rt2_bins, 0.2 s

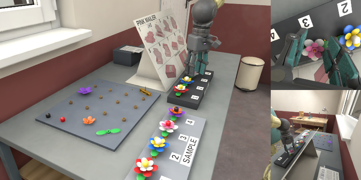R 472 -299 67, 0 1 -100, 82 57 0, 43. Base. Camera 594 529 404, 13 -87 -48, -99 -16 1

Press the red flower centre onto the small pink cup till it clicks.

0 128 128 131 128 128 128 143 128 128 128
